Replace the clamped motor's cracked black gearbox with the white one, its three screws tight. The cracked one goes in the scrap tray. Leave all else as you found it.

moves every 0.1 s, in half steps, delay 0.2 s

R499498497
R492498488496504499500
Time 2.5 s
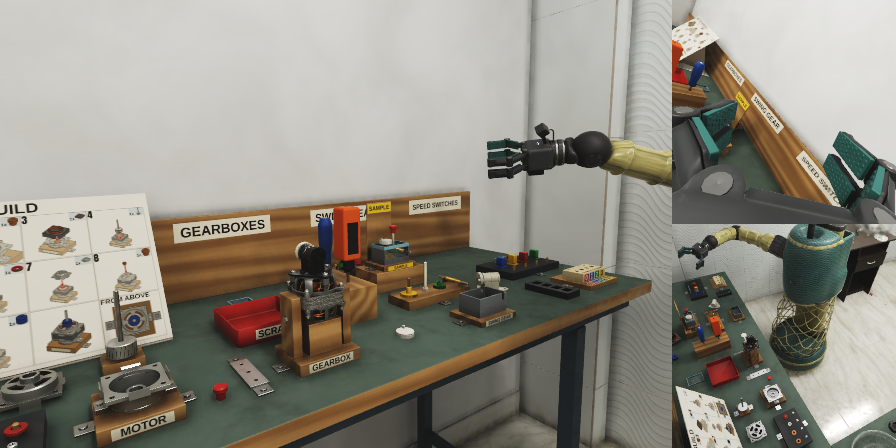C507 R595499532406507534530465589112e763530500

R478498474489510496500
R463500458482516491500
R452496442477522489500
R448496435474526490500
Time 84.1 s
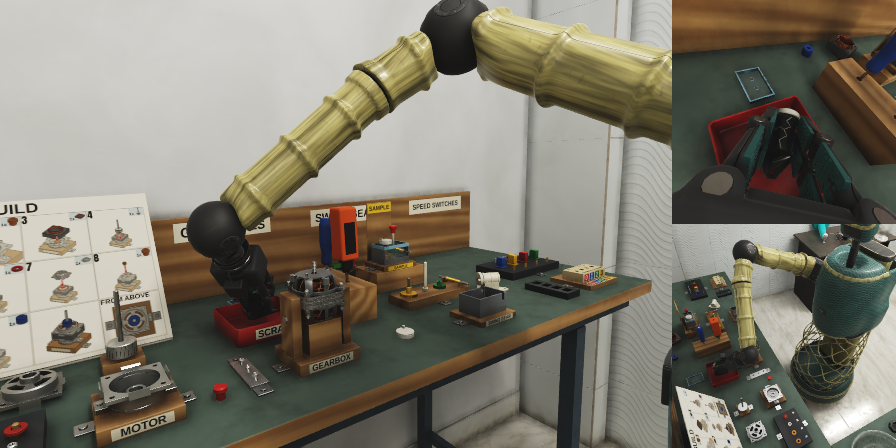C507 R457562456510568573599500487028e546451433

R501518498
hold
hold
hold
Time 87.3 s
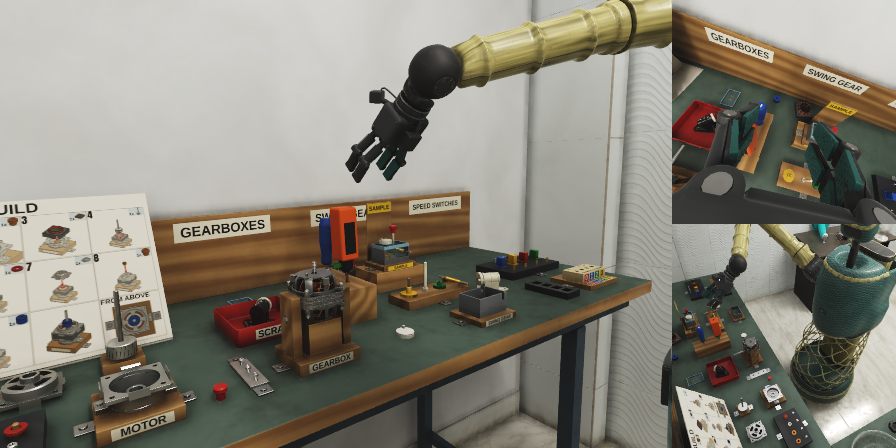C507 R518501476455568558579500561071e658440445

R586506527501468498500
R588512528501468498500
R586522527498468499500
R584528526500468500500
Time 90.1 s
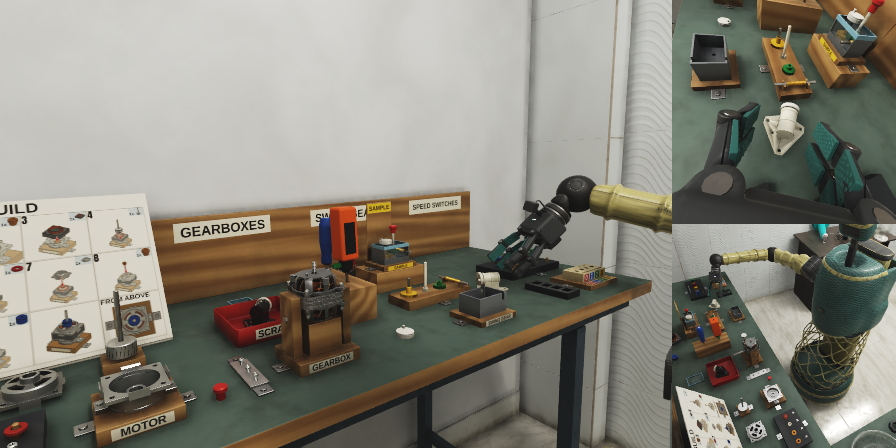C507 R596560502427568494491500600071e717544418

hold
hold
R504504501
hold
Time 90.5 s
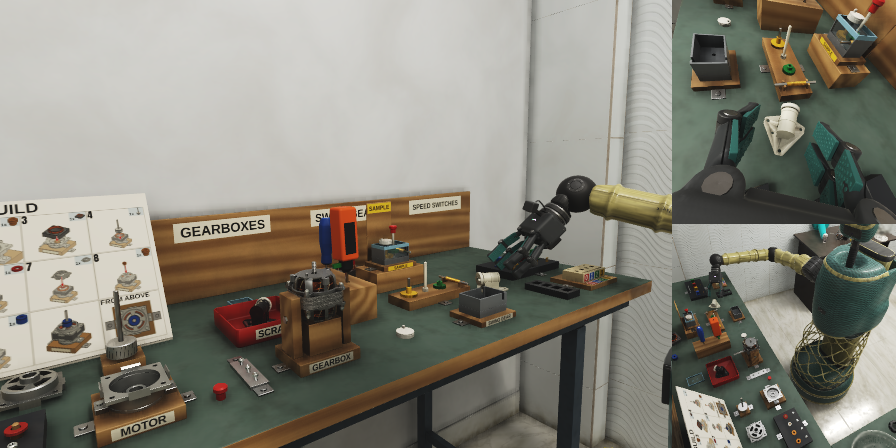C507 R596560502427568494491500600071e717545418

R501502503
hold
hold
R485510501500498500480
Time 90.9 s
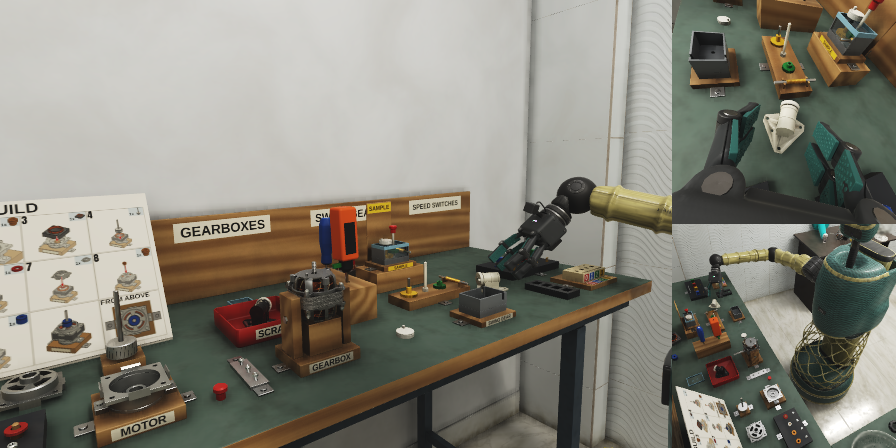C507 R597561503427568494491500600071e717545418

R472520506
R466524504
R468524498e496472516
R476520495e503466510
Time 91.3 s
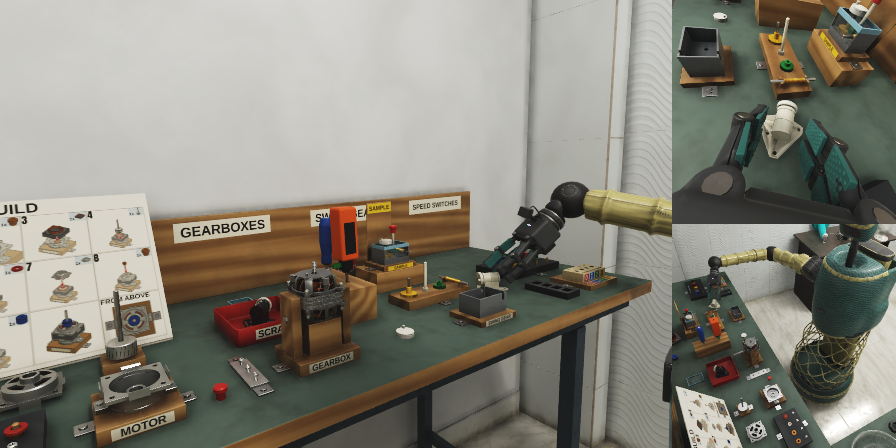C507 R593564504427568493491500600050e716543420

R483514495e502474507
R489506496e501490503
R495500496501500498460
R499500497501500498460
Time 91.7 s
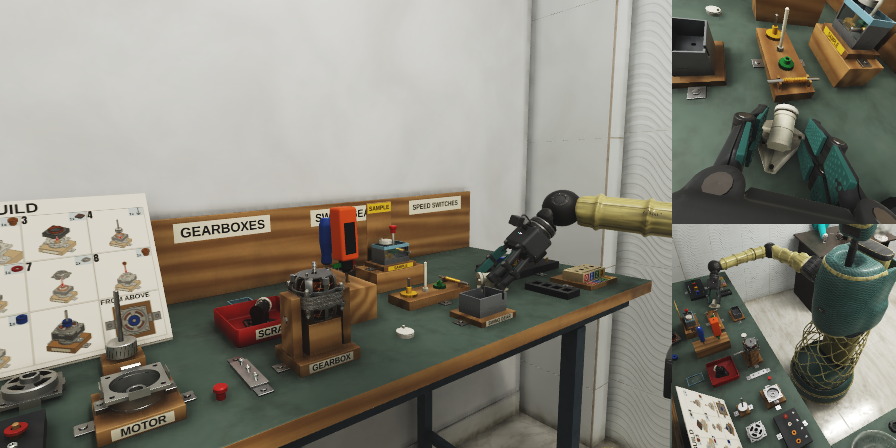C507 R589568504427568493490500600051e716536423

R500500500500500500460
R500500500500500500470
R500498500
R500482500
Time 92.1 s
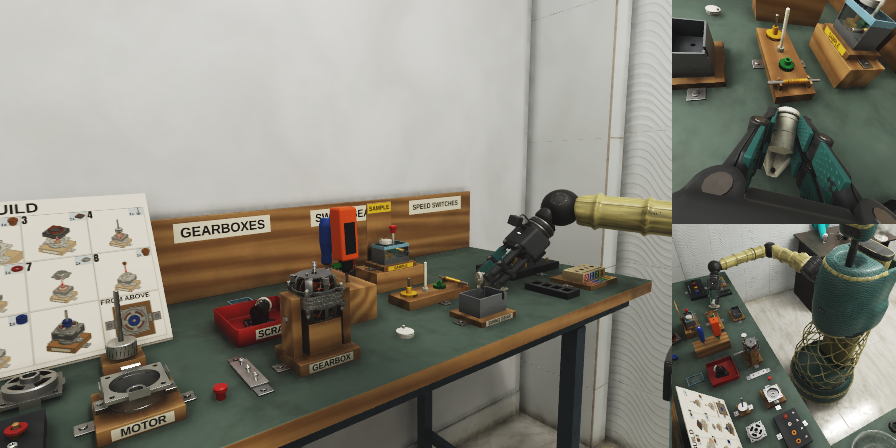C507 R588568503427568493490500600027e716535424

R498460499500502500500
R487436490500506500500
R468424477500510500500
R441426460500516500500
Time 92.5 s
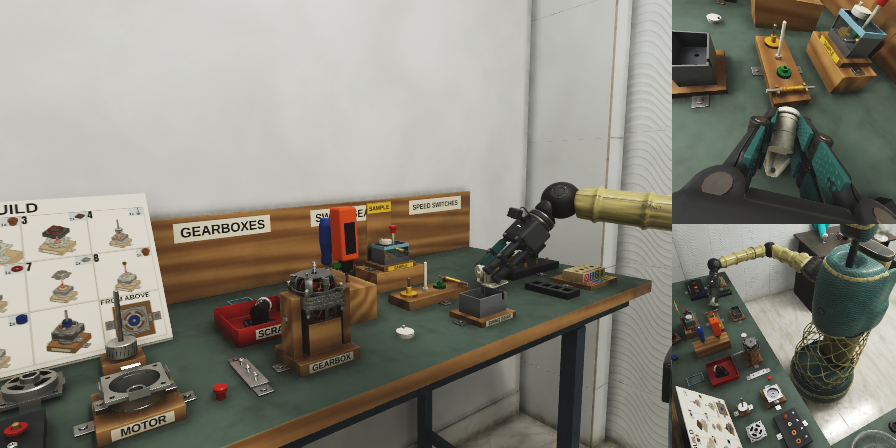C507 R588562503427569494492500600027e716535424

R419436445500522500500
R409444437502526501500
R408448434501526503500
R407454431499526502500
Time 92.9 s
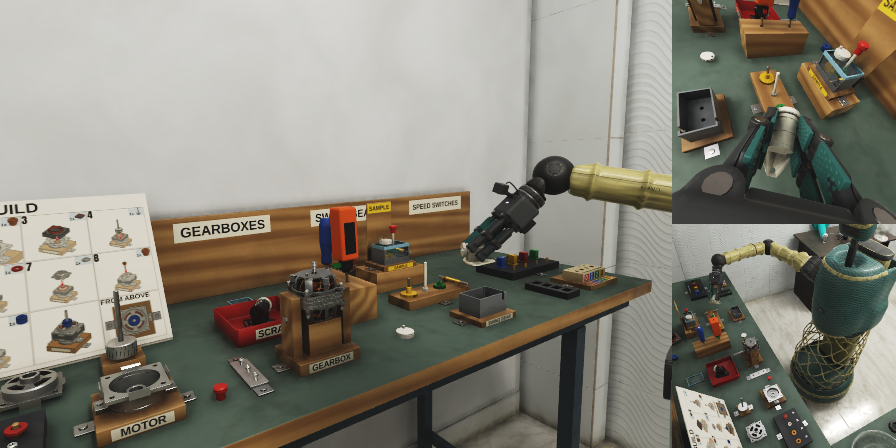C507 R574547494428569504506500600027e715529426

R405460429500528500500
R407466429500528500500
R409470430500526500500
R416478435500526500500
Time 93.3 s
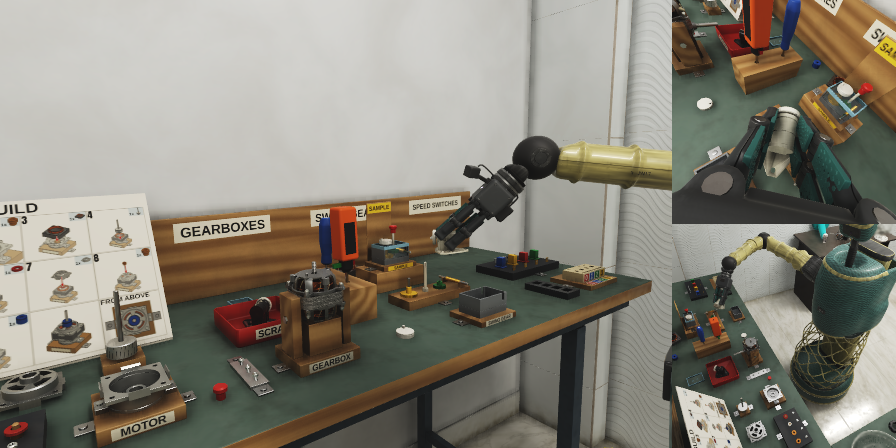C507 R554537479430569520527500596027e710515434

R421482439499524502500
R424486440499524502500
R421484437500524500500
R420482436500522500500
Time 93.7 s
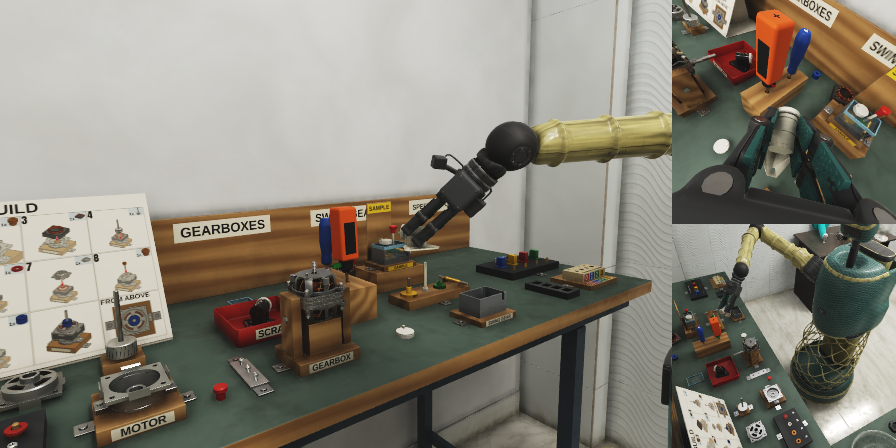C507 R535532464435568533545500589027e695490445

R421484437500522500500
R424484440499522502500
R423486438499522502500
R421484437500524500500
